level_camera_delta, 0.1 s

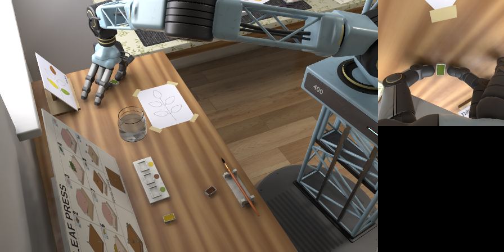R -273 907 1117, -1 100 -1, -51 -1 -86, 27, tips 0 -26 157, 30 125 157, 0 24 160, -30 125 157. Camera 910, 1 71 70, 100 -1 0

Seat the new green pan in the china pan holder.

R500497499500500500495t500501500i500500500m500496499r500500500
